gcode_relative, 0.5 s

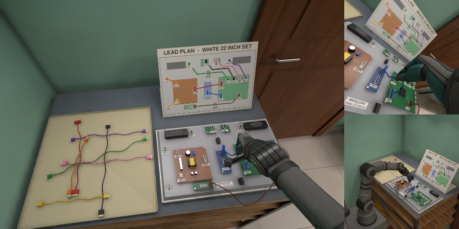R 517 41 995, 0 0 -100, 97 -24 0, 0, tips 13 36 105, 14 44 106, 5 38 53. Base. Camera 255 290 1601, 58 -7 -81, -12 -99 0

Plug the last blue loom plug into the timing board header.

G91 G1 X-1.3 Y6.0 Z-12.1 A0.1 B0.2 C0.3 S0.0
